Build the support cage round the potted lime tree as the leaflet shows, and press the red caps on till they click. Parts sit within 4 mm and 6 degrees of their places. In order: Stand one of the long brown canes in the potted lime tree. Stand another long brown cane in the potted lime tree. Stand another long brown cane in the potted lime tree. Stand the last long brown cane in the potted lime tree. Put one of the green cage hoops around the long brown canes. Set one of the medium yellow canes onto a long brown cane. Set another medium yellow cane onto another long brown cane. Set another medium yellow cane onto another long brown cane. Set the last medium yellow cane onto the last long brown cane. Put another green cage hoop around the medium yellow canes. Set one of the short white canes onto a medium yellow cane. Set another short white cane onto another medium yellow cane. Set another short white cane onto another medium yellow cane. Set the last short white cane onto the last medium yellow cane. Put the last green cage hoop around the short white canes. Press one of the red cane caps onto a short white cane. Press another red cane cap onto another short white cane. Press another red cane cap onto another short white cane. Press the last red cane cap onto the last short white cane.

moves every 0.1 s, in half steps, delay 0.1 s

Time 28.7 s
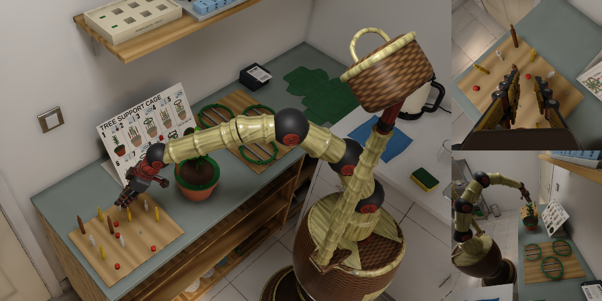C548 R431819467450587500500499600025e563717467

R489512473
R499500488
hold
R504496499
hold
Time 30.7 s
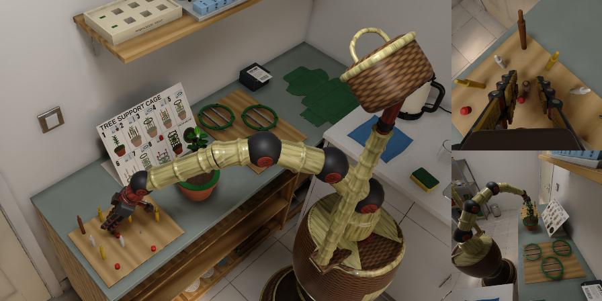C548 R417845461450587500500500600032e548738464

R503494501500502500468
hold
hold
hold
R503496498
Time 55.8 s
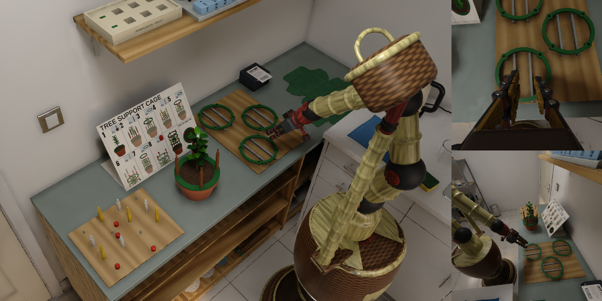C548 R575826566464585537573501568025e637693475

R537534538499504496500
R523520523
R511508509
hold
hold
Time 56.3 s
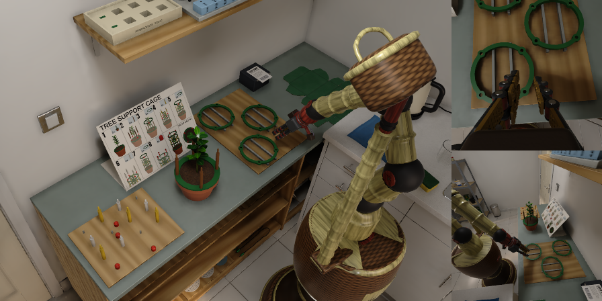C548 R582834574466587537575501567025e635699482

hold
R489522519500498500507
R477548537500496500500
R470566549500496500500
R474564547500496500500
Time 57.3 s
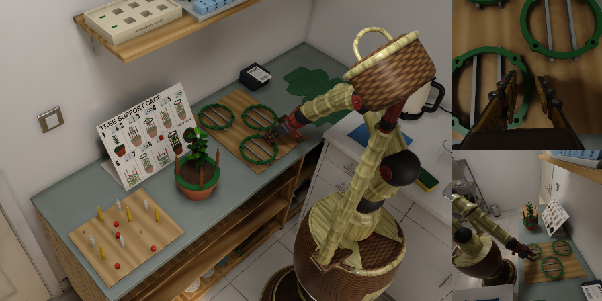C548 R575854586466587535573500569032e628715498

R501502502
hold
hold
R502498499500500500468
hold
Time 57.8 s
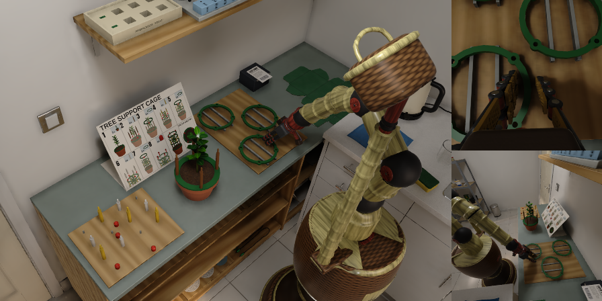C548 R575856586466587536573500569032e627717499

hold
hold
hold
hold
hold
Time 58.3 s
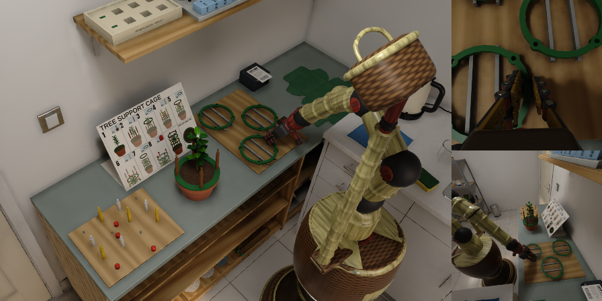C548 R575857586466587536573500569016e627717499

hold
hold
hold
hold
hold
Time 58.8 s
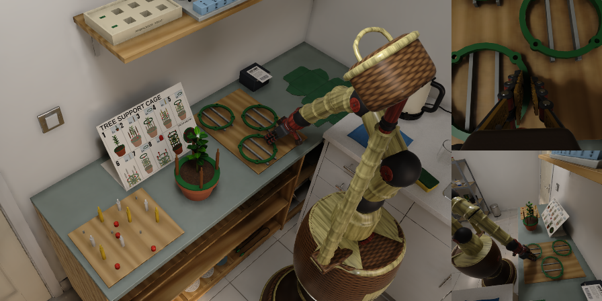C548 R575857586466587536573500569013e627717499

R502474499
R498448497501498502500
R486420490501496502500
R475410481500492500500
R463400474499490498500
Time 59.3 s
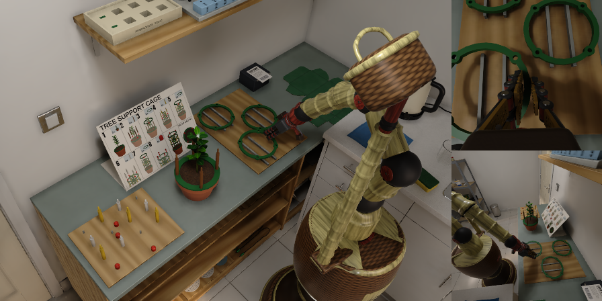C548 R573846585465586536571500570013e628711496

R457398471499488498500
R450398469498488501500
R448398465498488501500
R447398464498488501500
R447398461498488501500
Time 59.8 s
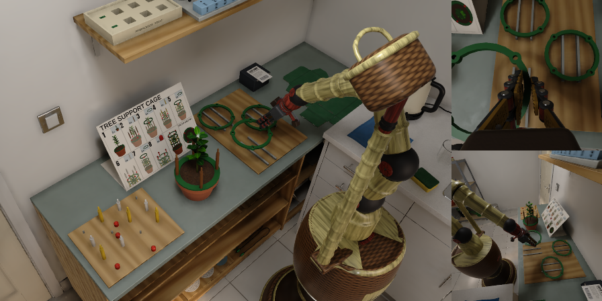C548 R561821578462586533564499577013e630695487

R446400462498488501500
R446400462500488500500
R444400463500488500500
R444402460498488501500
R442404457498488501500
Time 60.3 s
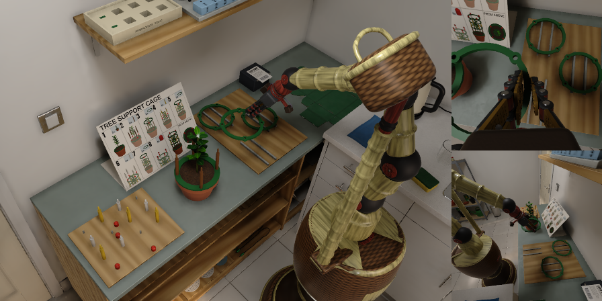C548 R547797568460587529557499582013e634689477

R438408455498488501500
R432414449498488501500
R426426444498490501500
R420446435
R417466430499496503500
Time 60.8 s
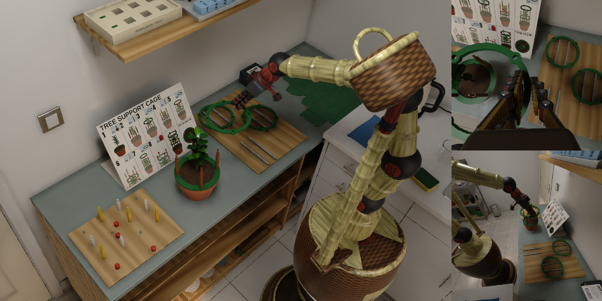C548 R530777556458587525549499587013e635686473

R418482428
R422490430
R430498436
R440506446
R457524461
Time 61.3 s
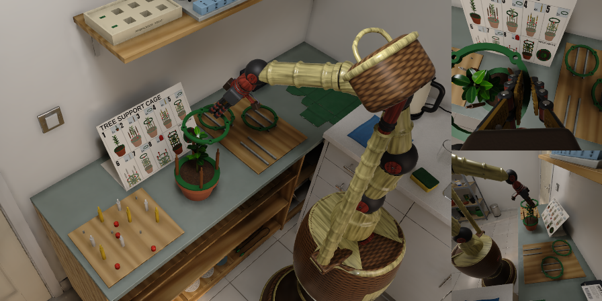C548 R509774540457587525549499587013e629686473

R473544475
R489566488
R499578496
R504578499
R504566499
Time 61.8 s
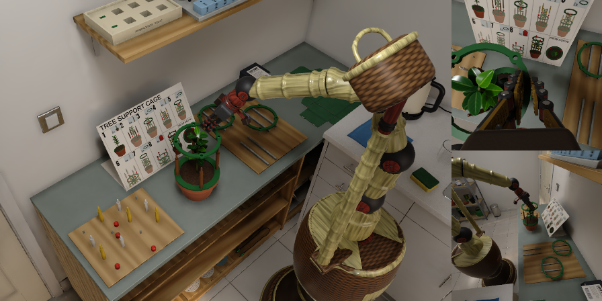C548 R504790535456587525548499588013e622689476

R504550499
R503536498
R502516499
hold
R504498499
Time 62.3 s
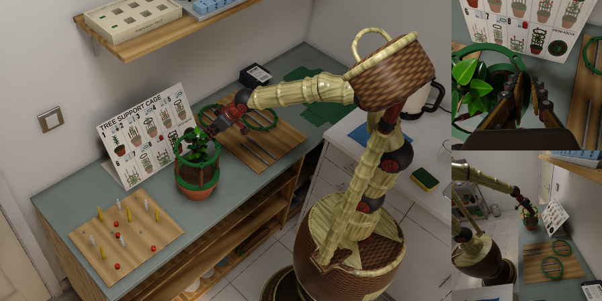C548 R504800535456586525548499588013e618691478

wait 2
R504498499
R504502499
R504506499
R503508498
R503508498
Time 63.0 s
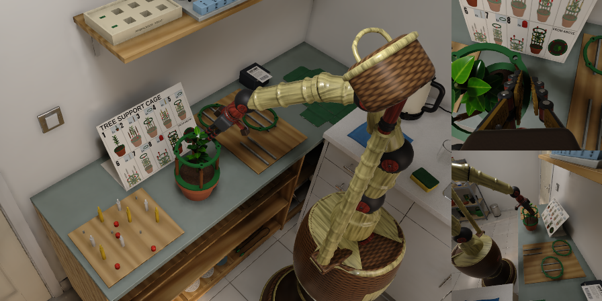C548 R504801535456587525548499588013e618691478

R503506498
R504506499
R504506499
R503508501
R502506499
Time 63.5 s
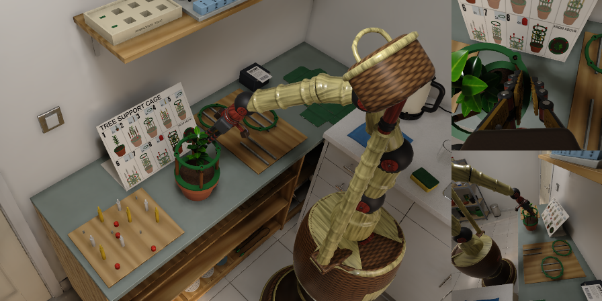C548 R504804535456587525548499588013e617691478

R502506499
R503506498
R504508499
R504508499
R503506501
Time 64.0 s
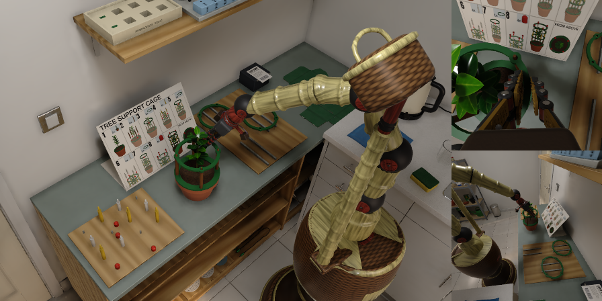C548 R504807535456587525548499588013e616692479

R502506499
R502504499
hold
R504500499
hold
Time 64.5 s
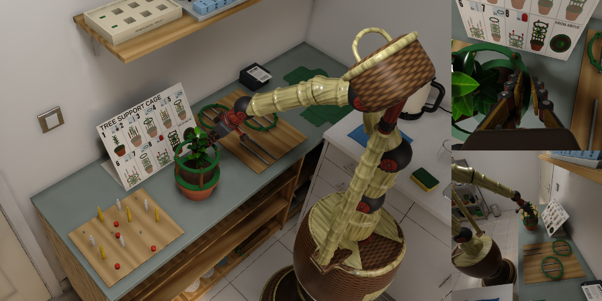C548 R504809535456587525548499588013e615692479

hold
R502496499
hold
hold
R504496499
hold
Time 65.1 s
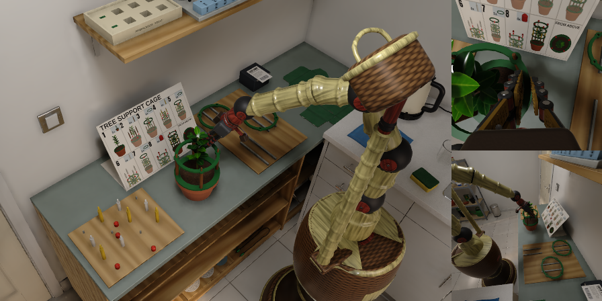C548 R504809535456587525548499588013e615692479

R504496499500500500512
hold
hold
hold
hold
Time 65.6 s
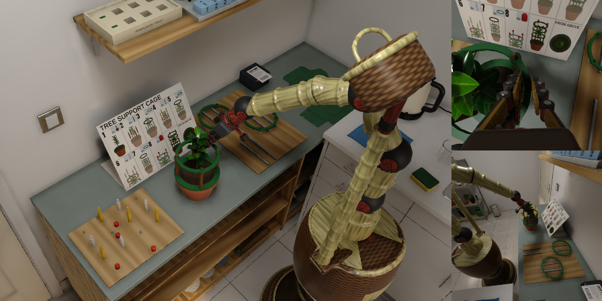C548 R504809535456587525548499588018e615692479

hold
hold
hold
R504474499
R511452498
R526438492
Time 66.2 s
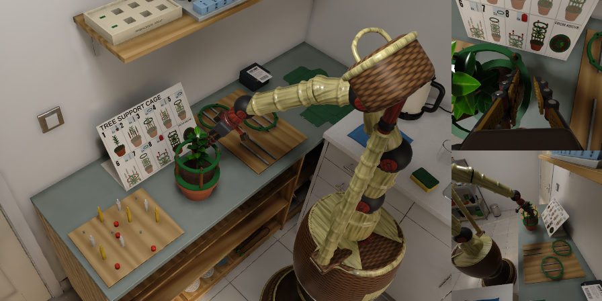C548 R504806535456587525548499588025e615692479

R545446482500498500500
R556454465
R555466446497498499500
R541482424499498498500
R524494407499498498500
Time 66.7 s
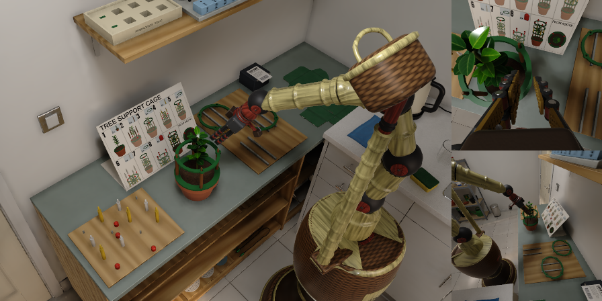C548 R515795527456586524547500588025e630688472

R503508397500498500500
R486516394498496501500
R473526395
R461528399
R451532405497498499500
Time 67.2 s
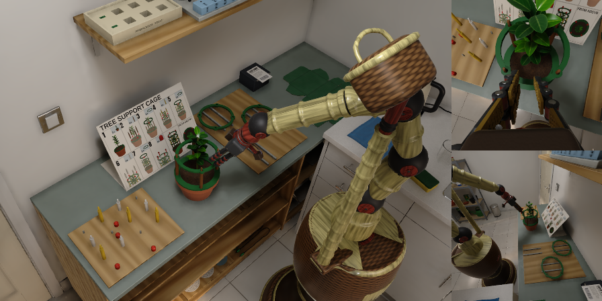C548 R512799502455586524545499589025e635688468

R443536411497496499500
R435542421
R427548431498496501500
R420552443
R417554452
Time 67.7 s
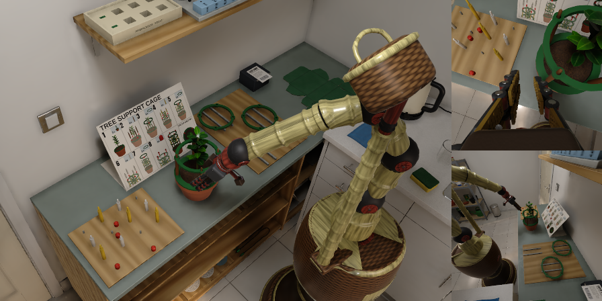C548 R496810482456587523544499590025e618692467

R417556459
R419556465499496503500
R426550473
R434544477
R444536482
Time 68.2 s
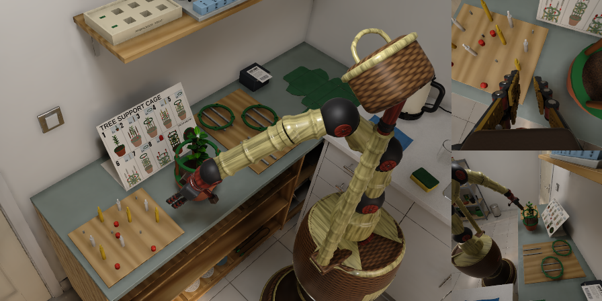C548 R476824473455587522542499591025e595702464

R457528486
R476514492
R493504497
hold
hold
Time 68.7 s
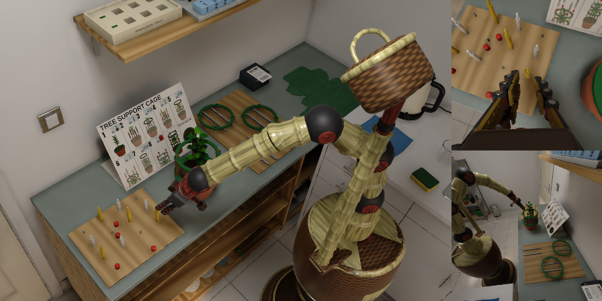C548 R468829471455587522542499591025e585708462

hold
R486522507498500501507
R473544513
R467562520
R468558517500498500500
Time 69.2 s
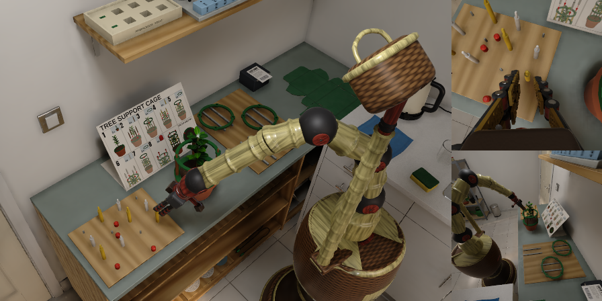C548 R464835473455587521542500591026e581710463

R477554513
R486546507
R492536506
R495528503
R497514502
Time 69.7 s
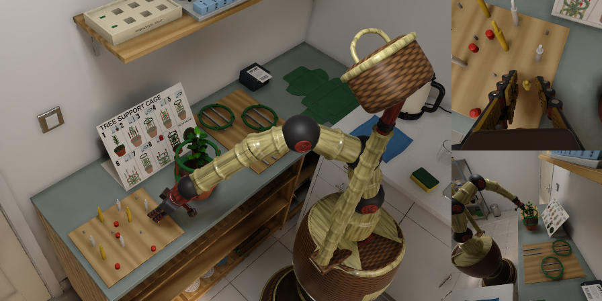C548 R459848476455587520541500591032e572719464

hold
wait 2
R504496499
hold
R504496499
hold
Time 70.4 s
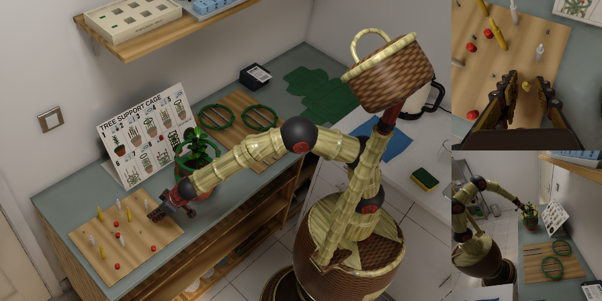C548 R459850476454587520541500591032e571721464

hold
R504496499500500500468
hold
hold
R502496499
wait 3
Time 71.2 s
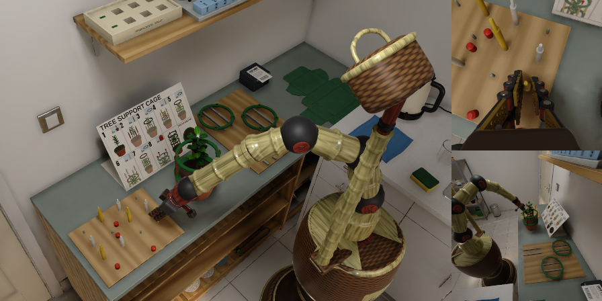C548 R459850476455587520541500591013e571721464

hold
hold
hold
hold
hold
R503474501
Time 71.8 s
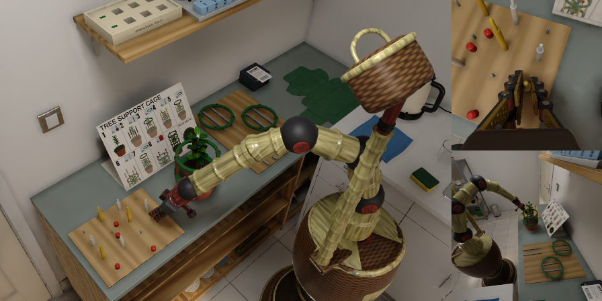C548 R459850476455587520541500591012e571721464

R503452501500502500500
R506424506500506500500
R512412514500512500500
R515402529500520500500
R518400538500528500500
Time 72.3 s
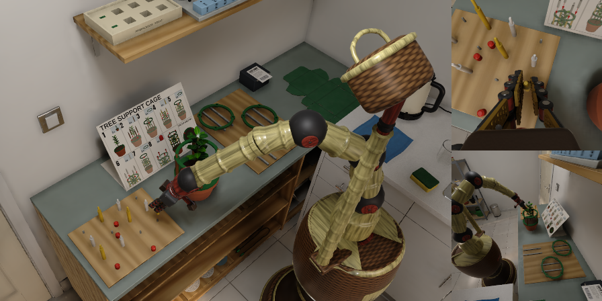C548 R460835478455587523546501589012e576715464

R521400546500534500500
R523400549500536500500
R527402554500536500500
R527404559502536499500
R528410563501536497500
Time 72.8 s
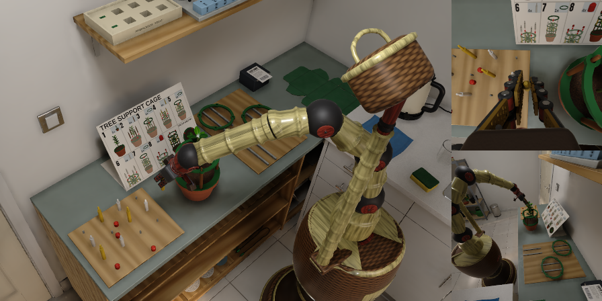C548 R465811490463587534569501572012e585706466

R529416565499536498500
R529428565500532500500
R531440564502526499500
R529458558502520499500
R526468553500514500500
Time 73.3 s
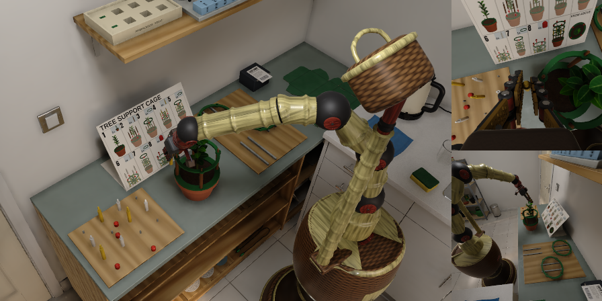C548 R471794506474587542585501552012e590701469

R521478542500510500500
R517482532
R509488518503504501500
hold
hold
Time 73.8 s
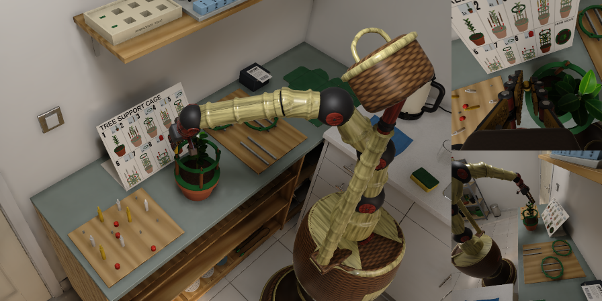C548 R475790514476587544589501546012e592700472

hold
hold
R506498501
R507502500
R508506497
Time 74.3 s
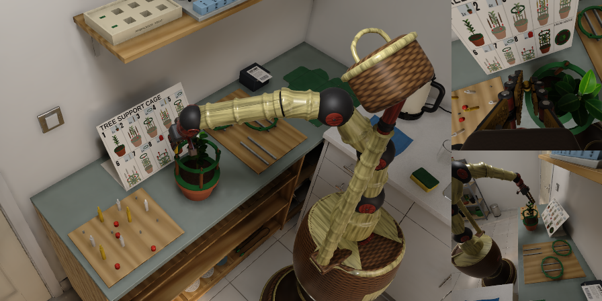C548 R475791514477587544589501546012e592700472

R505508497
R503510498
R503510501
R503508501
R504506499
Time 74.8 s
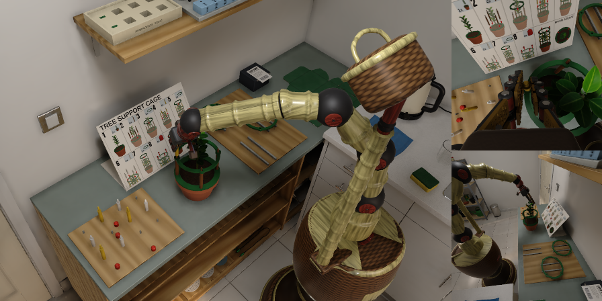C548 R475794514477587544589500546012e592700472

R504506499
R503508498
R503508498
R504510499
R503506501
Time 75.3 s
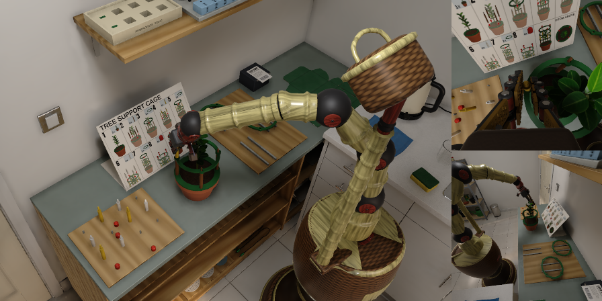C548 R475797514477587544589500546012e591701472

hold
hold
R503496501
hold
hold
hold
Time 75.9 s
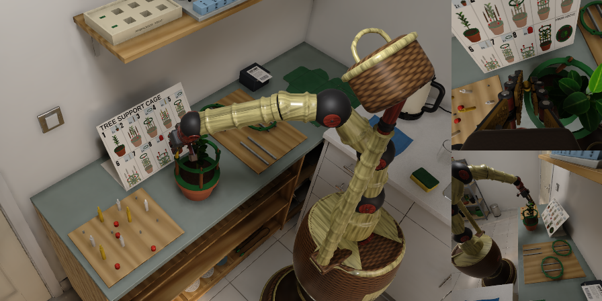C548 R475797514477587544589500546012e591701472

R503496498500500500513
hold
hold
hold
R504496499
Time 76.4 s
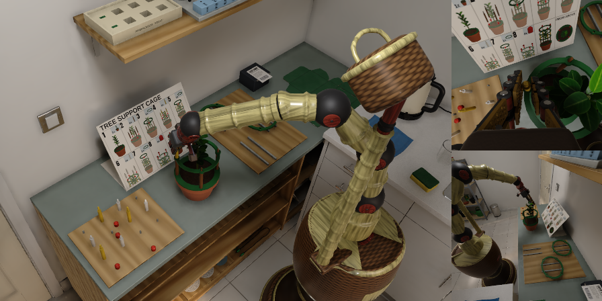C548 R475797514477587544589500546018e591701472

hold
hold
hold
R513486479
R522476461500498500500
R520476451500492500500
